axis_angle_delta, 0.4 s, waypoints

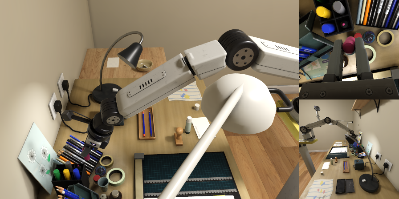R 808 33 195, 49 -6 -87, -14 -99 0, 16. Camera 646 530 789, -5 -78 -63, -100 6 1

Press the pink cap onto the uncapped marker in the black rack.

position: 3.1 0.7 -1.0; rotation: -0.49 -0.87 0.00 0.5; gripper: 0.0
